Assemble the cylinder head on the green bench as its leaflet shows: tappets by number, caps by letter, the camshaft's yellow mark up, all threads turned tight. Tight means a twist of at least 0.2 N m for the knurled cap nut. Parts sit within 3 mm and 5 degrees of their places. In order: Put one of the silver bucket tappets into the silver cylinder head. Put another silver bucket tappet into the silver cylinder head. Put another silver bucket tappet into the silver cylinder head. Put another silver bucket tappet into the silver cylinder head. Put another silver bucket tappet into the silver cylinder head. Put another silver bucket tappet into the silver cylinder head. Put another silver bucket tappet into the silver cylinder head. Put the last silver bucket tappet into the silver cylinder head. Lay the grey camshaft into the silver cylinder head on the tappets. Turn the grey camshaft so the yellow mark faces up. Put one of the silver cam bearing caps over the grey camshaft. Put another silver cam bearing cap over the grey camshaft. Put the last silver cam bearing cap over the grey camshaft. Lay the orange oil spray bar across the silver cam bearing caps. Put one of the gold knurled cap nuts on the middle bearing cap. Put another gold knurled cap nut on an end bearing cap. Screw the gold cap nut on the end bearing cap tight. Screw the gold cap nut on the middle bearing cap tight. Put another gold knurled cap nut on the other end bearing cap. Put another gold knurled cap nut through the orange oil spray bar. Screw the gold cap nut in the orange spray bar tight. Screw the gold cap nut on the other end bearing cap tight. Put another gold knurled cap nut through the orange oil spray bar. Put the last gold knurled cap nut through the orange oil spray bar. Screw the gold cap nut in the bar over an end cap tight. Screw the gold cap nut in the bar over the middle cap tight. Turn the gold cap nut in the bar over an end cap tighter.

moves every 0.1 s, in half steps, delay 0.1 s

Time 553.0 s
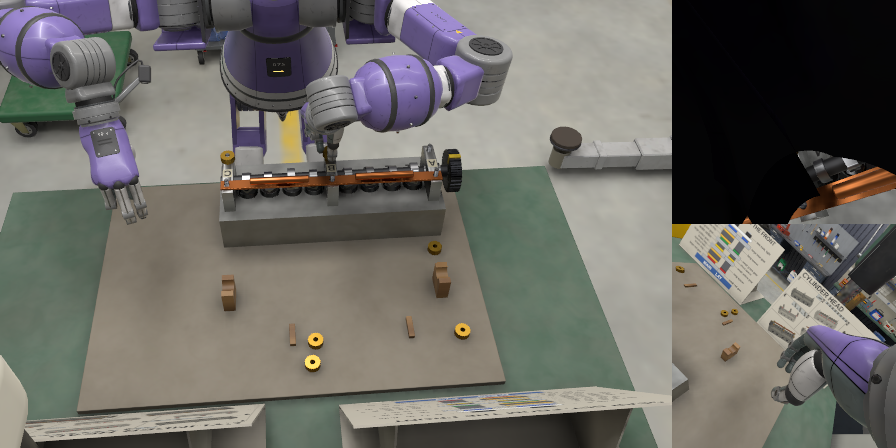C549 R419693429500600500533500406030t515524625i524569625m506570625r490540566e356660501 L495709476499600500516500401013t522466624i526434627m505443623r490458556e559671485

Lt494477491
L508498501498502499500t500480492m501502499
Lt501481493
Lt506488496i497519494
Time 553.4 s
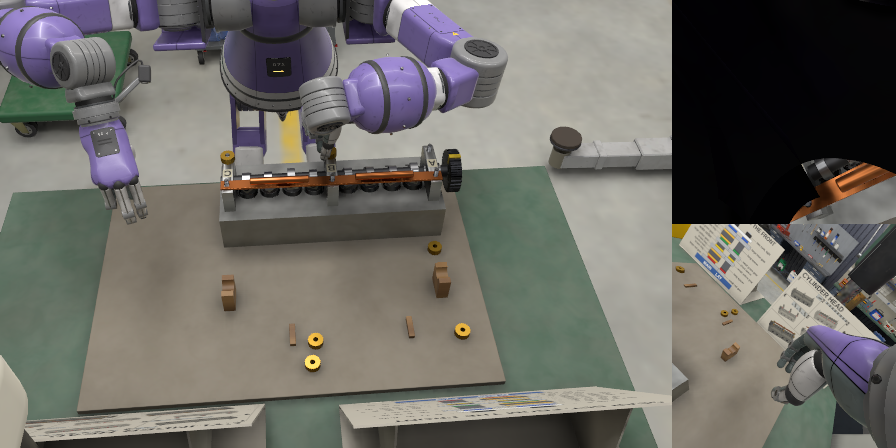C549 R419693429500600500533500406030t515524625i524569625m506570625r490540566e356660501 L495709476499600500511500401008t508461622i524433627m505443623r490457556e557671484

Lt503495499i499508498m500500499
Lt500501500i500499500m500499500
Lt500501500i500498500m500498500
L509500500t500502500i500498500m500498500
Lt501502500i499498500m500497500
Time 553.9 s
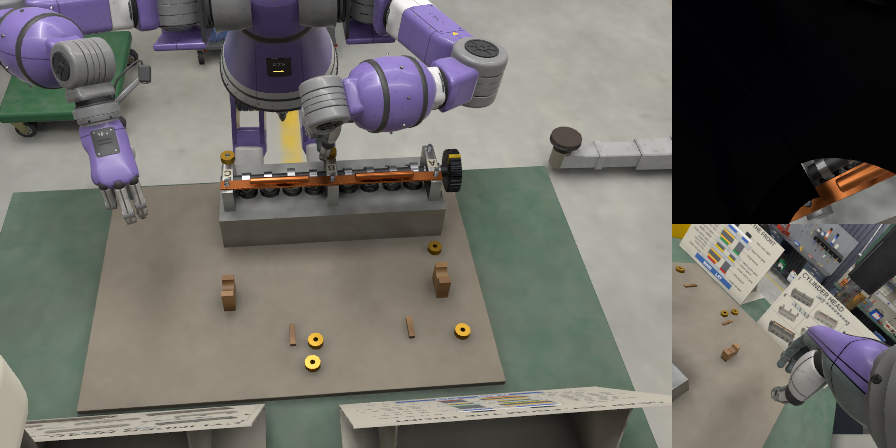C549 R419693429500600500533500406030t515524625i524569625m506570625r490540566e356660501 L495709476499600500510500401012t508463622i525431627m505443623r490457556e557671484

Lt501505500i499497499m500494500r500500501
Lt503510501i499495499m501487501r500502505
Lt504510502i500498499m501485502r500503506
Lt505508502i500501500m502488502r500502506
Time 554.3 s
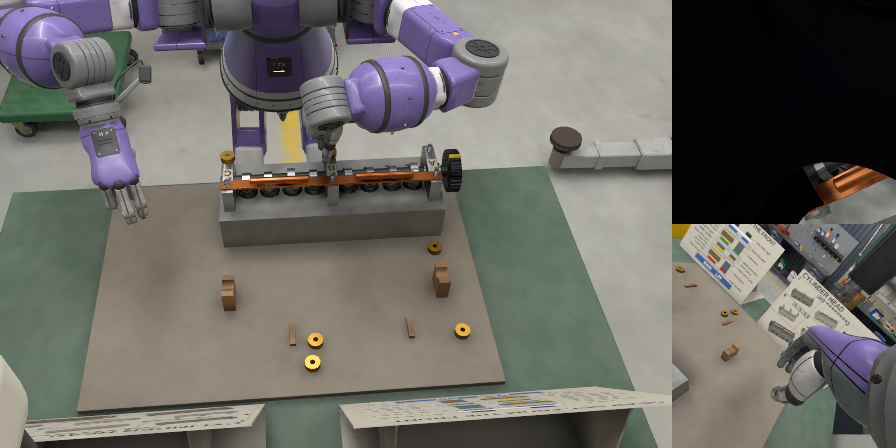C549 R420693429500600500533500406030t515524625i524569625m506570625r490540566e356660501 L496709476500600500510500401026t510471623i524427626m505433624r490459559e558671484

L500498500i500503500m501497501r500500505
L500484500m501502500r500500504
L500466500t501501500
L500468500500494500500
